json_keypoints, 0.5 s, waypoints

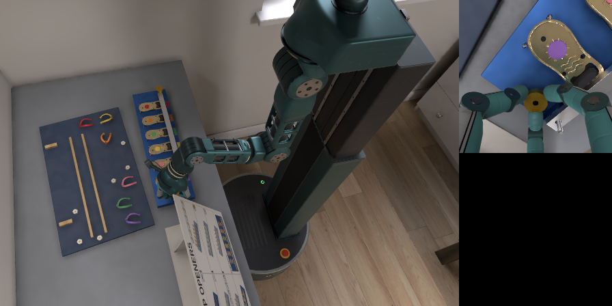R 395 25 38, -1 0 -100, -96 -26 1, 22, tips 0 -18 152, 17 10 152, -17 10 152. Base. Camera 419 488 1135, -19 -46 -87, -97 24 9
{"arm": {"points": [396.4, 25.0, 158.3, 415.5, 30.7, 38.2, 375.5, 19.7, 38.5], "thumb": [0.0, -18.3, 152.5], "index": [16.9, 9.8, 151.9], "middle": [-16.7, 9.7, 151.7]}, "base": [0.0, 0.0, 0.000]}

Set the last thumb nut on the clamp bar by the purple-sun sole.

{"arm": {"points": [372.5, 23.7, 209.6, 380.1, 32.6, 89.6, 363.4, 16.4, 89.6], "thumb": [0.0, -1.9, 144.6], "index": [0.0, -1.8, 142.3], "middle": [0.3, -0.3, 142.7]}}
